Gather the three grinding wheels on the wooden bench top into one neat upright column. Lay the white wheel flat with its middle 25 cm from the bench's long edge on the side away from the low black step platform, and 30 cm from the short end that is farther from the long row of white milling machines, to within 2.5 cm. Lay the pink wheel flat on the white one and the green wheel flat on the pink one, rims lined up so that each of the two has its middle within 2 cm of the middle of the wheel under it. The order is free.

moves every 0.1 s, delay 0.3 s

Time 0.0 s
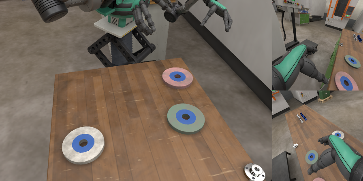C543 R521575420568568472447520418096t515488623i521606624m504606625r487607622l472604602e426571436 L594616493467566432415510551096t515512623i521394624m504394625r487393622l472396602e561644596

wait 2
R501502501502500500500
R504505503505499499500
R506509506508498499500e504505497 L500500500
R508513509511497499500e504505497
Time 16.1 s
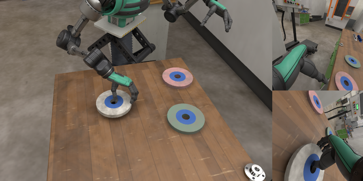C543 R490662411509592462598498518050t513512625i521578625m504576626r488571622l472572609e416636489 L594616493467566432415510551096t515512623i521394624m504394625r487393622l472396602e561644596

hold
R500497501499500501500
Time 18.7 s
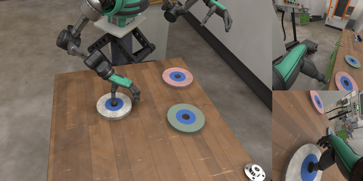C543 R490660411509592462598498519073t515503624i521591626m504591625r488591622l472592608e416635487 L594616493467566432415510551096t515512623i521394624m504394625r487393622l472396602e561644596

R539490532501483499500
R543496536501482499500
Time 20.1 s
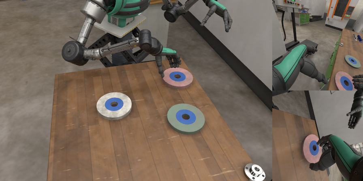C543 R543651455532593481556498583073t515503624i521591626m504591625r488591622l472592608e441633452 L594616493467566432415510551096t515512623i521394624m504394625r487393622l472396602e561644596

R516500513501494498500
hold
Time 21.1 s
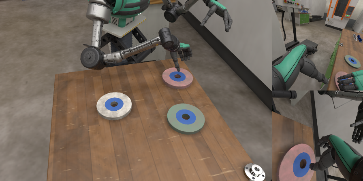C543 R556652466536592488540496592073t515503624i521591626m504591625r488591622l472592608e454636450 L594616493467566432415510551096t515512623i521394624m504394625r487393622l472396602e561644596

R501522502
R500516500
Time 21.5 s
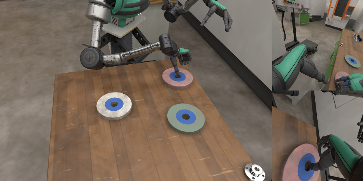C543 R557661467536593488540496592073t515503624i521591626m504591625r488591622l472592608e452638453 L594616493467566432415510551096t515512623i521394624m504394625r487393622l472396602e561644596

hold
hold
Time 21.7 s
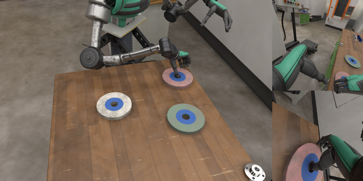C543 R557664467536592488540496592073t515503624i521591626m504591625r488591622l472592608e452638453 L594616493467566432415510551096t515512623i521394624m504394625r487393622l472396602e561644596

Rt500507500i500495499m500494500r500496500l500490501
Rt500513500i500490499m500489500r500490500l500484501
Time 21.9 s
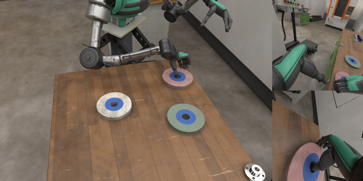C543 R557665467536592488540496592073t515503624i521591626m504591625r488591622l472592608e452638453 L594616493467566432415510551096t515512623i521394624m504394625r487393622l472396602e561644596

Rt500513500i500488500m500488500r500489500l500485501
Rt500512500i500487500m500488500r500489499l500487500
Rt500498500i500495501m500488500r500488499l500494500
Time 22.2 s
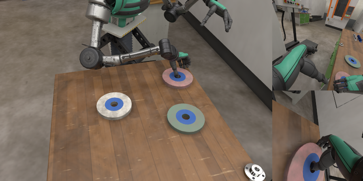C543 R557665467536592488540496592062t515509624i521585625m504586625r488587622l472583609e452638453 L594616493467566432415510551096t515512623i521394624m504394625r487393622l472396602e561644596

Rt500501500i500499500m500501500r500495500l500502500
Rt501515498i500494499m500499499
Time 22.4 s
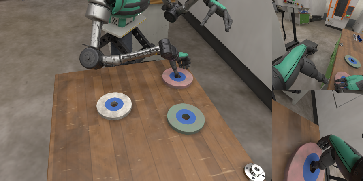C543 R557665467536592488540496592053t515512624i521581625m504579625r488579622l472574609e452638453 L594616493467566432415510551096t515512623i521394624m504394625r487393622l472396602e561644596

Rt502532494i500487498m500497498
Rt503540490i499481496m500491497
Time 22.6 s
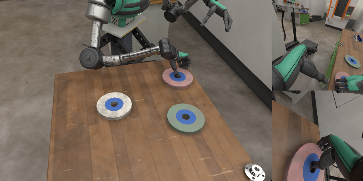C543 R557664467536592488540496592054t515509624i521579626m504577626r488573621l472572609e452638453 L594616493467566432415510551096t515512623i521394624m504394625r487393622l472396602e561644596

Rt502537491
Rt502537490i499477496m500487498r500498500l500498500
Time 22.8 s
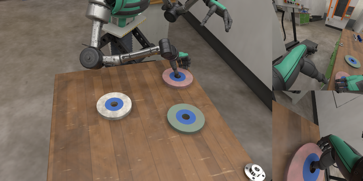C543 R557665467536592488540496591051t516513624i521580625m504578625r488574622l472576609e452638453 L594616493467566432415510551096t515512623i521394624m504394625r487393622l472396602e561644596

hold
R500498501
R500495500m500488497
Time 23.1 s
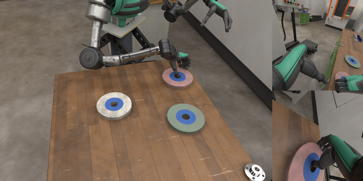C543 R557665466536592488540496591050t516514624i521580625m504578625r488574622l472576609e451638453 L594616493467566432415510551096t515512623i521394624m504394625r487393622l472396602e561644596

R500492500
R500489500
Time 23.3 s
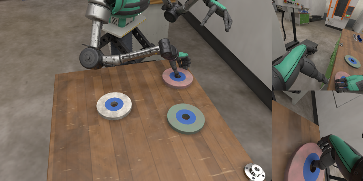C543 R556664467536592488540496591050t515514624i520580625m504578626r488572622l472574609e451638453 L594616493467566432415510551096t515512623i521394624m504394625r487393622l472396602e561644596

R500485500
R500481500t500538489
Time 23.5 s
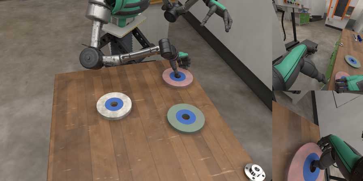C543 R557664467536593488540496592050t516514624i520580626m504578625r488572622l472574609e452638453 L594616493467566432415510551096t515512623i521394624m504394625r487393622l472396602e561644596

R500475500e507498496
R500472500
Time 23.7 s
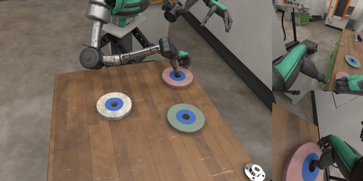C543 R557661467536593489540495592050t517514624i520580626m504577625r488572622l472574609e452638452 L594616493467566432415510551096t515512623i521394624m504394625r487393622l472396602e561644596

R500476500t498537489
R500487500
